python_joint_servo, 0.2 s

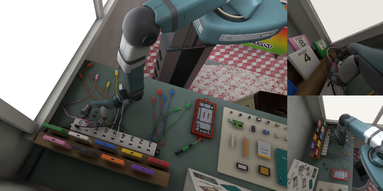R joints 74 95 90 -85 73, 255 -538 863, 76 -57 -31, -56 -82 13, 4, tips 19 33 106, 18 59 109, 6 45 63. Torso joints 842. Base. Camera 511 -413 1599, -43 15 -89, 20 98 7
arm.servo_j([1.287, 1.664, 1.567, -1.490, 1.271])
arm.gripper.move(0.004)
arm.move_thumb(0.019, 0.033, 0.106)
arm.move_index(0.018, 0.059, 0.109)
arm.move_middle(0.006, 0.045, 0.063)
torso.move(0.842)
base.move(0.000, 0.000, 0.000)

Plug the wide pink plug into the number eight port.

arm.servo_j([1.270, 1.669, 1.514, -1.441, 1.271])
arm.gripper.move(0.000)
arm.move_thumb(0.020, 0.046, 0.099)
arm.move_index(0.021, 0.044, 0.100)
